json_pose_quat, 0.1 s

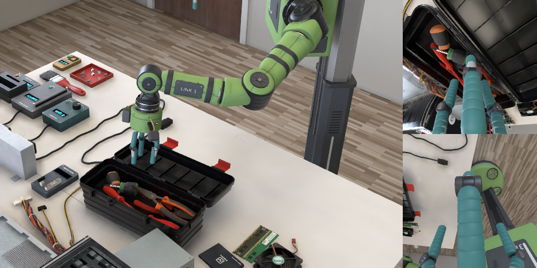R 385 -11 1142, 0 0 -100, 0 -100 0, 102. L 559 466 898, 11 15 -98, -78 -60 -18, 46. Camera 549 1862 1960, -9 -81 -58, -100 9 2
{"right": {"position": [0.385, -0.011, 1.142], "rotation": [0.001, -1.000, 0.000, 0.000], "gripper": 0.102}, "left": {"position": [0.559, 0.466, 0.898], "rotation": [0.093, -0.896, 0.435, -0.017], "gripper": 0.046}}

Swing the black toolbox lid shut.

{"right": {"position": [0.385, -0.012, 1.142]}, "left": {"position": [0.517, 0.436, 0.902], "rotation": [0.159, -0.836, 0.525, 0.006], "gripper": 0.036}}
